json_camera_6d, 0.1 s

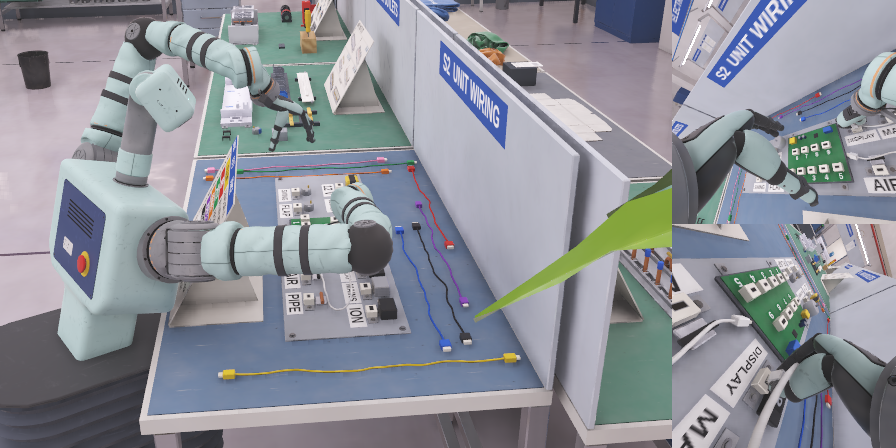R 54 74 1798, 21 88 42, -3 -43 90, 5, tips 12 27 104, 13 51 105, 6 38 55. L -95 -177 1726, 1 91 42, -82 25 -52, 81, tips 13 10 103, 18 -89 104, 3 -89 105. Base. Camera 1660, -2 -91 -42
{"right": {"position": [0.054, 0.074, 1.798], "rotation": [-0.977, 0.202, 0.060, -0.032, -0.425, 0.905], "gripper": 0.005, "thumb": [0.012, 0.027, 0.104], "index": [0.013, 0.051, 0.105], "middle": [0.006, 0.038, 0.055]}, "left": {"position": [-0.095, -0.177, 1.726], "rotation": [0.578, 0.333, -0.745, -0.816, 0.252, -0.520], "gripper": 0.081, "thumb": [0.013, 0.010, 0.103], "index": [0.018, -0.089, 0.104], "middle": [0.003, -0.089, 0.105]}, "base": [0.000, 0.000, 0.000]}

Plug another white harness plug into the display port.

{"right": {"position": [0.054, 0.077, 1.799], "rotation": [-0.978, 0.201, 0.059, -0.032, -0.423, 0.905], "gripper": 0.000, "thumb": [0.014, 0.043, 0.099], "index": [0.016, 0.035, 0.100], "middle": [0.006, 0.038, 0.053]}, "left": {"position": [-0.095, -0.177, 1.726], "rotation": [0.578, 0.333, -0.745, -0.816, 0.251, -0.520], "gripper": 0.081, "thumb": [0.013, 0.010, 0.103], "index": [0.018, -0.089, 0.104], "middle": [0.003, -0.089, 0.105]}, "base": [0.000, 0.000, 0.000]}
